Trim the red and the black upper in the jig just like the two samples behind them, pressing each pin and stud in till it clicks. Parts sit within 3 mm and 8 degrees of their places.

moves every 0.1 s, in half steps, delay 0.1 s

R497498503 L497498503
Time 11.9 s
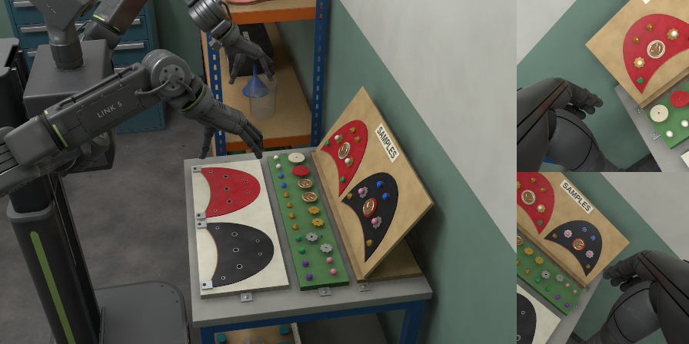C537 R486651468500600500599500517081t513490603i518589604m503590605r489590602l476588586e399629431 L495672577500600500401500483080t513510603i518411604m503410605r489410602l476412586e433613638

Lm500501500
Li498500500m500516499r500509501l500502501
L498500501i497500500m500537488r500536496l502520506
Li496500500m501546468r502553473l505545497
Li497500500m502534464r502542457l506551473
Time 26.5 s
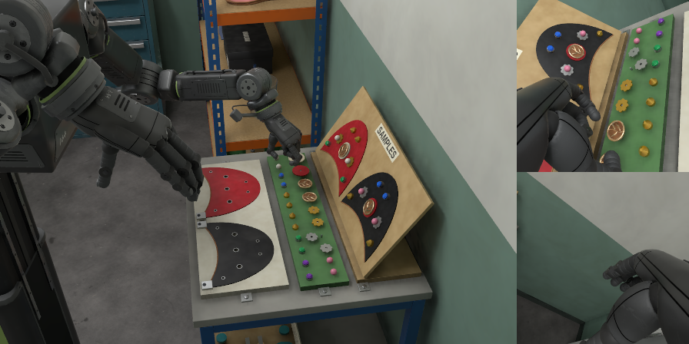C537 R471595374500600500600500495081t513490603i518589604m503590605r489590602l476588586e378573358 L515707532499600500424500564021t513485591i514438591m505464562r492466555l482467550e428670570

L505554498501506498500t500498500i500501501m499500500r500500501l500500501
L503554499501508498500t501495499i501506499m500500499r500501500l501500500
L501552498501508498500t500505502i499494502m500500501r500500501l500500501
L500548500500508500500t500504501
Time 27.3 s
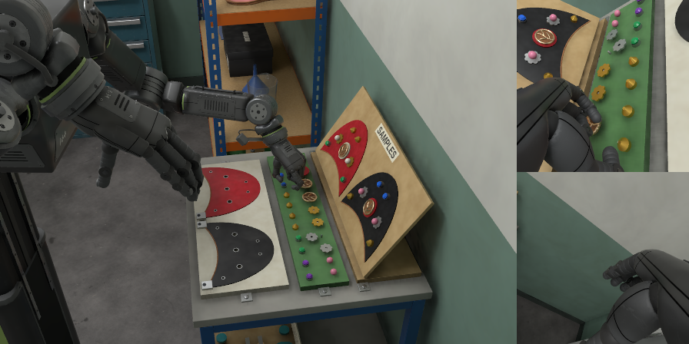C537 R471595374500600500600500495081t513490603i518589604m503590605r489590602l476588586e378573358 L516724532500600500430500571018t514482590i514439591m505464562r492466555l482467550e430672565

L497520501500506500500
hold
L499504502
hold
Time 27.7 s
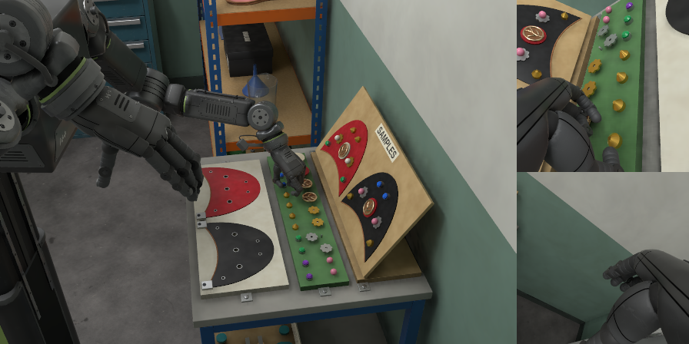C537 R471595374500600500600500495081t513490603i518589604m503590605r489590602l476588586e378573358 L516728532500600500432500573018t514482590i514439591m505464562r492466555l482467550e431672565

hold
L500510500t500497500i500503500
L500520500t501495500i501505500
L500524500
L499522502i500505500
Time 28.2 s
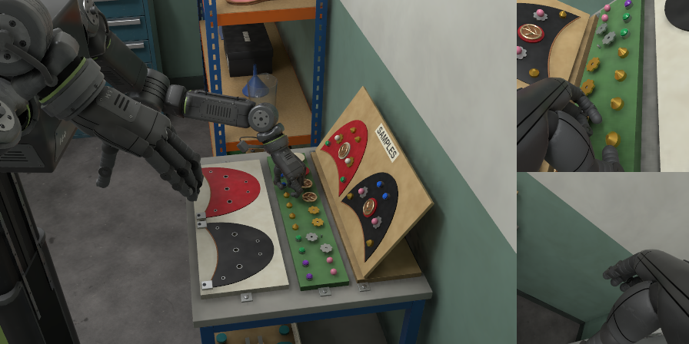C537 R471595374500600500600500495081t513490603i518589604m503590605r489590602l476588586e378573358 L517730532500600500432500573013t514479590i514442591m505464562r492466555l482467550e431672564

L499514502i500505500
Lt500498500i501505500
L497502501t500497500i501505500
Lt500497500i500504501
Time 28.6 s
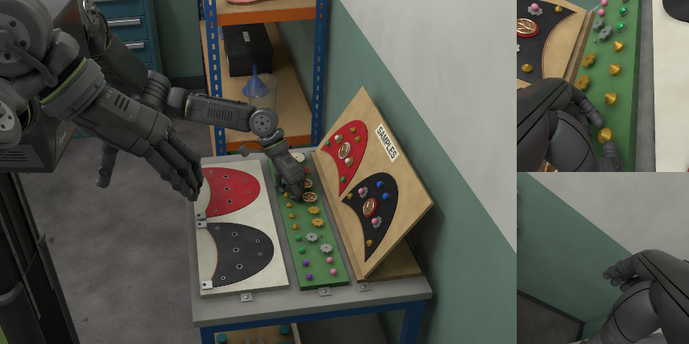C537 R471595374500600500600500495081t513490603i518589604m503590605r489590602l476588586e378573358 L517732532500600500432500573007t515476590i515448591m505464562r492466555l482467550e432673563

Lt500497500i500504501
L497502501500502500500t500500499i500501500
Lm500500499r500500499l501500499
Lm500500498r500500498l501500498
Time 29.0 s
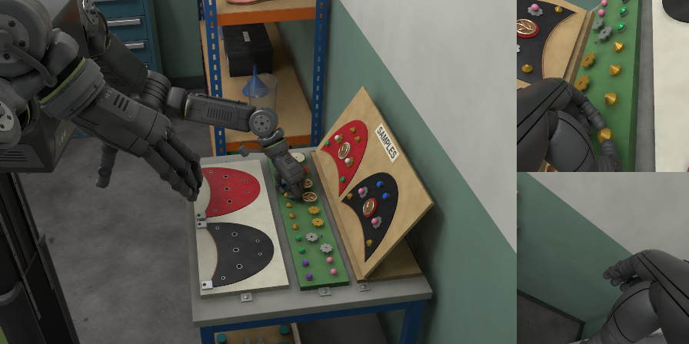C537 R471595374500600500600500495081t513490603i518589604m503590605r489590602l476588586e378573358 L517732532500600500432500574006t514476590i515451591m505464562r492466555l482467550e432673563

L497494501t500498500i500501500
L497486501m500500498r500500498
L497476501
L496468503500498500500
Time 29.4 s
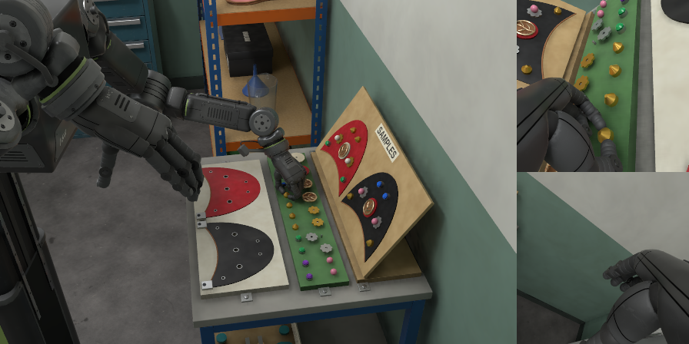C537 R471595374500600500600500495081t513490603i518589604m503590605r489590602l476588586e378574358 L517731532500600500432500574005t514475591i515450592m505464559r492466553l482467548e431672564

L491462505500494500500
L483456512500488500500
L462458524498486499500
L437466538500484500500
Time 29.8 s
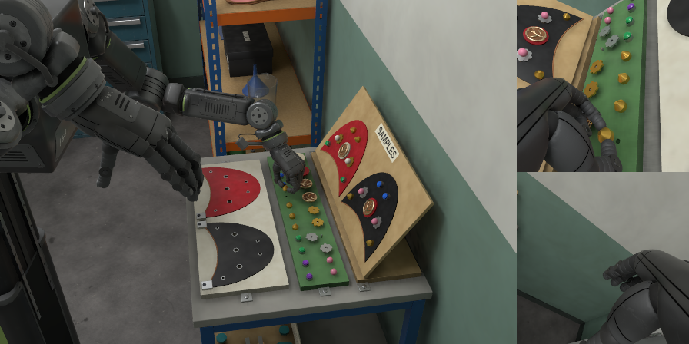C537 R471595374500600500600500495081t513490603i518589604m503590605r489590602l476588586e378573358 L515724533500600500429500571005t514475591i515450592m505464559r492466553l482467548e427672568

L415478552500484500500e407490548
L403492557500484500500
L404510555500482500500
L415524550500482500500
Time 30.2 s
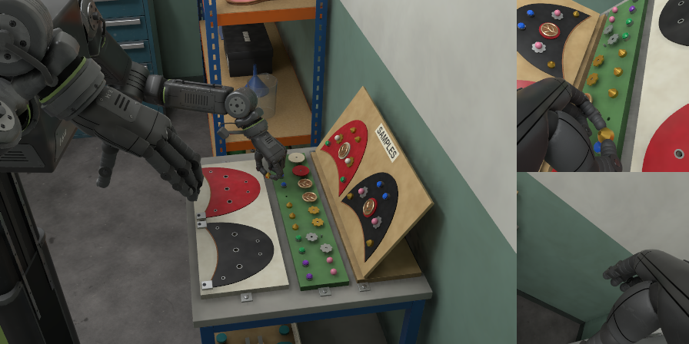C537 R471595374500600500600500495081t513490603i518589604m503590605r489590602l476588586e378573358 L501721541500600500423500563005t514475591i515450592m505464559r492466553l482467548e411669576

L440534535500484500500
L463538522500484500500
L481530511
Lt500498499i500503499l500500499
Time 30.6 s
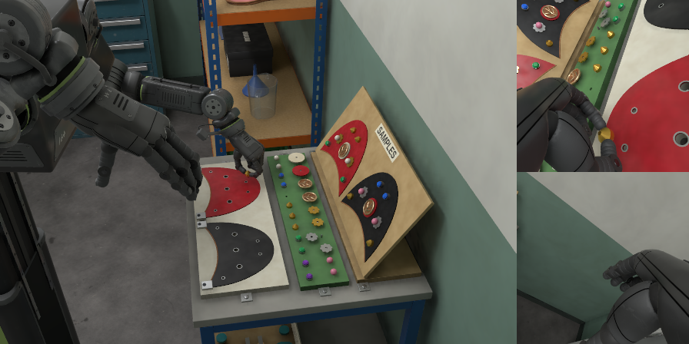C537 R471595374500600500600500495081t513490603i518589604m503590605r489590602l476588586e378573358 L491727547501600500417500555005t514475591i515450592m505464559r492466553l482467548e402669576

L497504501500498500500
hold
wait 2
L497500501
L498502499
